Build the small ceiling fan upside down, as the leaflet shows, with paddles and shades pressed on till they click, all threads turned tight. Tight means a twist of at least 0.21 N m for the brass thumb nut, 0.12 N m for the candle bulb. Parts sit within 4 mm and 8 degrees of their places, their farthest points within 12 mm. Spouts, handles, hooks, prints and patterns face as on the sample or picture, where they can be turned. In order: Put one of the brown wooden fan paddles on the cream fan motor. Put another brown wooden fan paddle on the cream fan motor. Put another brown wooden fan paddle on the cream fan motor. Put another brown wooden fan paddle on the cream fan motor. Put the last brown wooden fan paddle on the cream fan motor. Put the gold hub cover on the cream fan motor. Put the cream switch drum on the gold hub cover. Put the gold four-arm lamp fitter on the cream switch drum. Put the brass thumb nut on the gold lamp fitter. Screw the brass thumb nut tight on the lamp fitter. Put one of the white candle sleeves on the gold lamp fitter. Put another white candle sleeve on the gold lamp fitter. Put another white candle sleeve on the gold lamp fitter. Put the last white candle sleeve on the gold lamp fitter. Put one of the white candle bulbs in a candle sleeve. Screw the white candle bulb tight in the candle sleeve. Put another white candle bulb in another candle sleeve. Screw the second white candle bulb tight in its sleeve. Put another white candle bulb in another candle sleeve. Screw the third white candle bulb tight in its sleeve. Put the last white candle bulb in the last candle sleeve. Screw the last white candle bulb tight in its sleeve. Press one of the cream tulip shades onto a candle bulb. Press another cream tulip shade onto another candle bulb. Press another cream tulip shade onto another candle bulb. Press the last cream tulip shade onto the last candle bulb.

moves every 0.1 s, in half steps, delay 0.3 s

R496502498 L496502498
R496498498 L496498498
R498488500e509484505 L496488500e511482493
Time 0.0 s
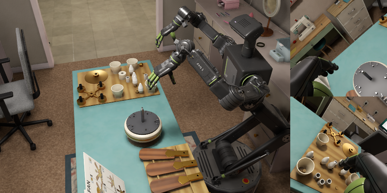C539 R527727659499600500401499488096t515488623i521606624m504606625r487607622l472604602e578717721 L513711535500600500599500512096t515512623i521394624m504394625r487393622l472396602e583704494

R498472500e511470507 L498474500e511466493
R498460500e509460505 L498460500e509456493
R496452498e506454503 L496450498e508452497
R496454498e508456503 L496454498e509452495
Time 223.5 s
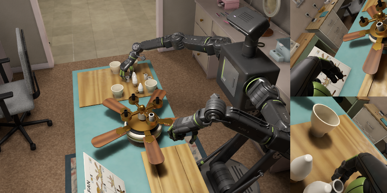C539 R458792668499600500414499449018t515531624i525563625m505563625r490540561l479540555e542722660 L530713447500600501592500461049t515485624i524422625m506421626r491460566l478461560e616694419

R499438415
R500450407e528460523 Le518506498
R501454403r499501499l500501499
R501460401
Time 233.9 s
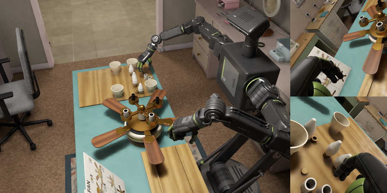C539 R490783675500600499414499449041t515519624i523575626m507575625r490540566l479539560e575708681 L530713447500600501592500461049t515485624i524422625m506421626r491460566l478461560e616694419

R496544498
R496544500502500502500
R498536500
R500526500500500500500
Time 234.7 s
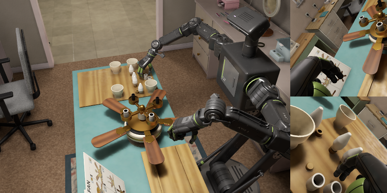C539 R490794674499600499414499449041t515519624i523575626m507575625r490540566l479539560e570709680 L530713447500600501592500461049t515485624i524422625m506421626r491460566l478461560e616694419

hold
hold
R498502498
hold
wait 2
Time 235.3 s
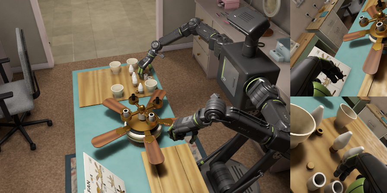C539 R490794674499600499414499449041t515519624i523575626m507575625r490540566l479539560e570709680 L530713447500600501592500461049t515485624i524422625m506421626r491460566l478461560e616694419

Rt500505500i500494500m499495500
hold
Rt500505500i500494500m500495500
Rt500504500i500494500m500495500
Rt500504500i500494500m500495500
Rt500504500i500494500m500495500
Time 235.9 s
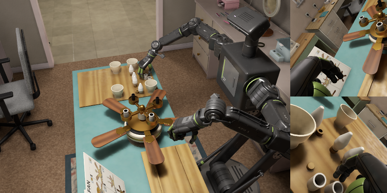C539 R490794674499600499414499449032t515523624i523570626m506570625r490540566l479539560e570709680 L530713447500600501592500461049t515485624i524422625m506421626r491460566l478461560e616694419

Rt500504500i500494500m500495500
Rt500499500m500495500
Rt500504499i500497499m500499499
R498504500t501513497i499495498m500497498r500500498l500500498
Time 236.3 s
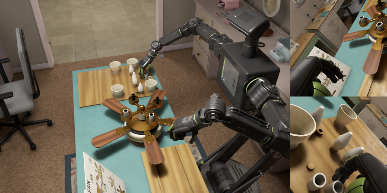C539 R490794674499600499414499449023t515526624i524564626m506565625r490540566l479539560e570709680 L530713447500600501592500461049t515485624i524422625m506421626r491460566l478461560e616694419

Rt502521494i499493497m500494497r500500497
Rt502521494i498490497m500492497l501500497
R498488500i498489496m499490496r500500497
R498464498r500500497l501500498
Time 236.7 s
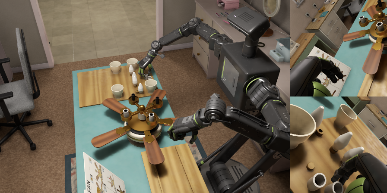C539 R490794674499600499414499449019t515528624i524561626m506563625r490540565l479539559e570709680 L530713447500600501592500461049t515485624i524422625m506421626r491460566l478461560e616694419

R500442480t502519494r500500497l500500498
R503428452r500500497l500500498
R506426430
R509434417r500501497l500501498
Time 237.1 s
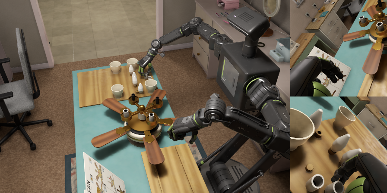C539 R490789674499600499414499449018t515529624i524560625m506563625r490540561l479539556e575708681 L530713447500600501592500461049t515485624i524422625m506421626r491460566l478461560e616694419

R511442407
R511448403
R511452403r499501499l500501498
R511456401
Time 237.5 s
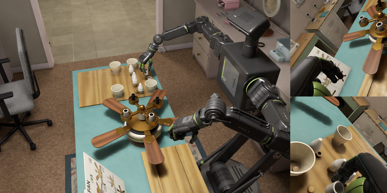C539 R492775660499600499414499449018t515529624i524560625m505563625r491540558l479540554e581707683 L530713447500600501592500461049t515485624i524422625m506421626r491460566l478461560e616694419

R511458401
R511460399r500501499l500501500
R512460397
R512462397
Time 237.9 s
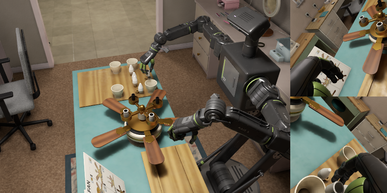C539 R496762637499600500414499449018t515529624i524560625m505563625r490542557l478541551e579706682 L530713447500600501592500461049t515485624i524422625m506421626r491460566l478461560e616694419

R512462397
R511464399e456484481
R512464397e446476476 Le516510498
R512464397e439470467
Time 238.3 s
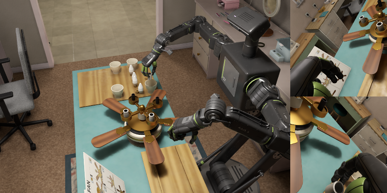C539 R499753614499600500414499449018t515529624i524560625m505563625r490543556l478542551e569705679 L530714447500600501592500461049t515485624i524422625m506421626r491460566l478461560e616694419

R512466397e436476463
R512466397e433470452
R512468395
R512470397
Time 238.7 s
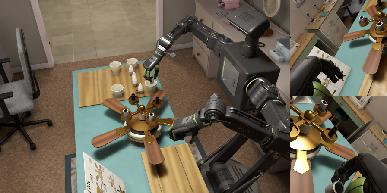C539 R502745595499600500414499449018t515529624i524560625m505563625r490543556l478542551e557700674 L530714447500600501592500461049t515485624i524422625m506421626r491460566l478461560e616695419

R512474397
R511480399
R509492417e457470431
R506506444
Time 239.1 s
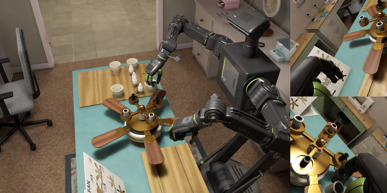C539 R505738572499600500414499449018t515529624i524560625m505563625r490543556l478542551e540694659 L530714447500600501592500461049t515485624i524422625m506421626r491460566l478461560e616695419

R501512472
R499510490
hold
hold
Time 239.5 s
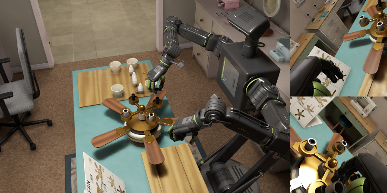C539 R508735554499600500414499449018t515529624i524560625m505563625r490543556l478542551e529689643 L530714447500600501592500461049t515485624i524422625m506421626r491460566l478461560e616695419

hold
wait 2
R496504504
hold
R496502504t501520494i498491497r500501500
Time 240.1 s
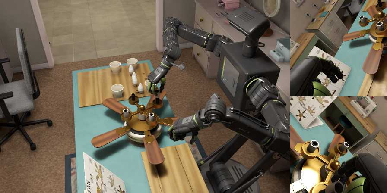C539 R508736552499600500414499449018t515529624i524560625m505563625r490543556l478542551e529689642 L530714447500600501592500461049t515485624i524422625m506421626r491460566l478461560e616695419

hold
hold
R502508502493500509500
R508512505488500517500
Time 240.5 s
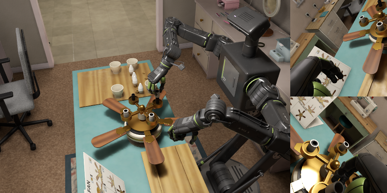C539 R508736553499600500414499449018t515529624i523560625m505563625r490543556l478542551e529689642 L530714447500600501592500461049t515485624i524422625m506421626r491460566l478461560e616695419

R509512507486500519500
R505510507488500519500
R502510504493500511500
R498510502
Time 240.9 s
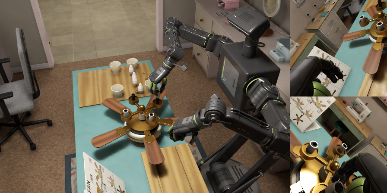C539 R509737553491599494414489449018t514529624i523560625m505563625r490543556l478542551e530691645 L530714447500600501592500461049t515485624i524422625m506421626r491460566l478461560e616695419

R494508499
R494506499
R494506499502500496500
R492506499505500492500
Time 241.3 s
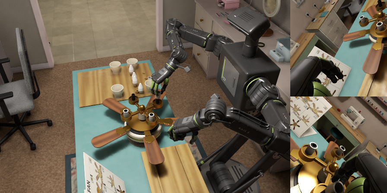C539 R510739553484598489416481450018t514529624i523560625m505563625r490543556l478542551e531694647 L530714447500600501592500461049t515485624i524422625m506421626r491460566l478461560e616695419

R490506497505500489500
R490506497508500487500
R490506497510500485500
R492506497510500485500
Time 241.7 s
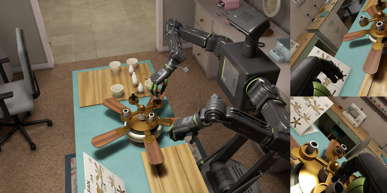C539 R509740553488599492415485450018t514529624i523560625m505563625r490543556l478542551e530694646 L530714447500600501592500461049t515485624i524422625m506421626r491460566l478461560e616695419

R494504499505498491500e501484492
hold
hold
hold
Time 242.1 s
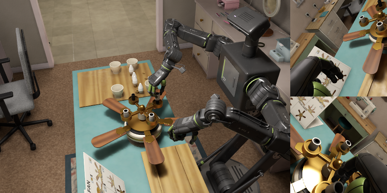C539 R508740552498600498414497449018t514529624i523560625m505563625r490543556l478542551e528692643 L530714447500600501592500461049t515485624i524422625m506421626r491460566l478461560e616695419

R496518502
R496532500
R496534500
R498526502
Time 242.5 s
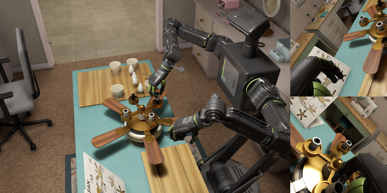C539 R508741553499600498414498448018t514529624i523560625m505563625r490543556l478542551e529692643 L530713447500600501592500461049t515485624i524422625m506421626r491460566l478461560e616695419

R498520502
R498516502
hold
hold
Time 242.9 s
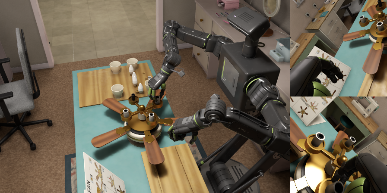C539 R508747552498600498414498448018t514529624i523560625m505563625r490543556l478542551e528695643 L530714447500600501592500461049t515485624i524422625m506421626r491460566l478461560e616695419

Rt501515496i499493498m500493497
R496502502t500505499i500498499m500497499
R496500502t500499500i500501500m500501500
R496496502t500497500i500503500m500503500
R495480506t500496500i500505500m500505500
R494464515500498500500t501490500i500514500m500511500r500498503l501498502
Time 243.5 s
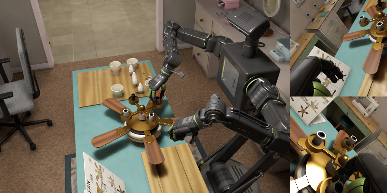C539 R508747552499600498414498448019t514528624i524561625m505564625r490543556l478542551e528695643 L530714447500600501592500461049t515485624i524422625m506421626r491460566l478461560e616695419

R493464547500488500500t501493500i500511500m501508500r500499503l500499503
R489474579500478498500t501496500r500498506l500498505e564492590
R487492599500474498500i500501500r500499504l500499503
R486506605500472500500r500500502
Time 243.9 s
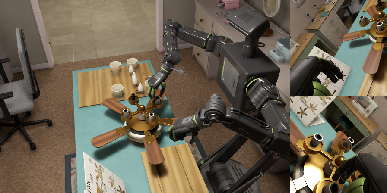C539 R508743554498600498415498448031t514523624i524568626m505570625r490543557l478541552e529693644 L530714447500600501592500461049t515485624i524422625m506421626r491460566l478461560e616695419

R486518605500472500500r500500502l501500502
R487522601500474498500
R487526601502472498500r500500502
R487528601502472500500r500500502l500500502
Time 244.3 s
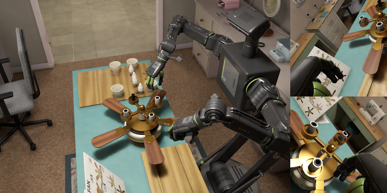C539 R506740573499600498425498433041t515519624i524574625m506574625r490541562l478540556e544696663 L530713447500600501592500461049t515485624i524422625m506421626r491460566l478461560e616695419

R487530601500472500500
R487532601500472500500
R487534601502472500500r500499501
R487534601502474500500
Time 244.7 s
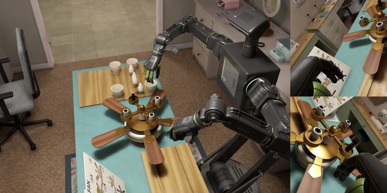C539 R504745598500600498442498418041t515519624i524574626m506574625r490541565l479539559e563703677 L530714447500600501592500461049t515485624i524422625m506421626r491460566l478461560e616695419

R487536599502474500500
R487538597502472500500
R487538597502472500500
R487540597502474500500
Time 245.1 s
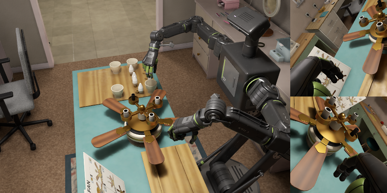C539 R502752620500600498459498409041t515519624i524574626m506574625r490540566l478539559e571705680 L530713447500600501592500461049t515485624i524422625m506421626r491460566l478461560e616695419

R487544595502474500500
R487548593500474500500
R488552591500476500500
R488558587502476500500e479500492 Le516506500
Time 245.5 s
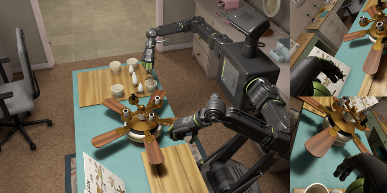C539 R500760642500600499478499402041t515519624i524574626m506574625r490540566l478540559e570706680 L530713447500600501592500461049t515485624i524422625m506421626r491460566l478461560e616695419

R489566575502480500500
R490570557502484500500
R494564534
R494546513
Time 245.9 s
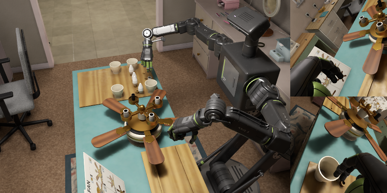C539 R498770659500600498494498400041t515519624i524574626m506574625r490540566l478540559e564707677 L530713447500600501592500461049t515485624i524422625m506421626r491460566l478461560e616695419

R496524504
hold
R496502500
hold
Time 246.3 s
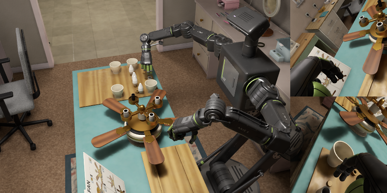C539 R497782667500600499501499400041t515519624i524574626m506574625r490540566l478540559e556711673 L530713447500600501592500461049t515485624i524422625m506421626r491460566l478461560e616695419

hold
hold
R496520500
R496536500502498500500
R496544502
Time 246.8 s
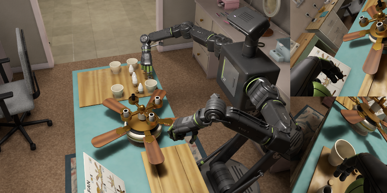C539 R497783667500600499501499400041t515519624i524574626m506574625r490540566l478540559e556711673 L530713447500600501592500461049t515485624i524422625m506421626r491460566l478461560e616695419

R496544502
R496536502
R496526500500500502500
R498516500
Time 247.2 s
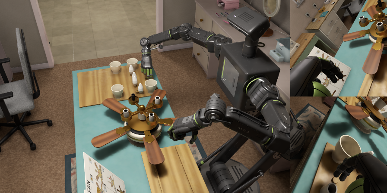C539 R497790667500600500502500400041t515519624i524574626m506574625r490540566l478540559e554713672 L530713447500600501592500461049t515485624i524422625m506421626r491460566l478461560e616695419

hold
hold
hold
Rt500505500i500495500m500495500
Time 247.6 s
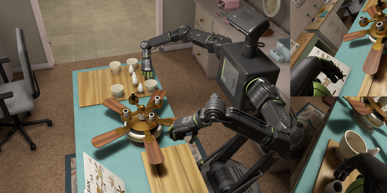C539 R497794667499600500502500400041t515519624i524574626m506574625r490540566l478540559e553716670 L530713447500600501592500461049t515485624i524422625m506421626r491460566l478461560e616695419

hold
Rt500505500i500495500m500495500
Rt500504500i500494500m500495500
Rt500504500i500495500m500495500
Rt500504500i500494500m500495500
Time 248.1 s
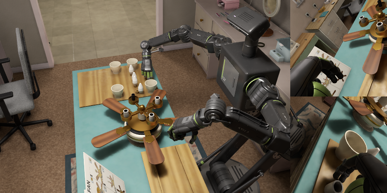C539 R497794667499600500502500400031t515524624i524569626m506569625r490540566l478540559e553716670 L530713447500600501592500461049t515485624i524422625m506421626r491460566l478461560e616695419

Rt500504500i500494500m500495500
Rt500502500i500494500m500495500
Ri500498500m500499500
Rt500510497i499496498m500498498r500500499l500500499
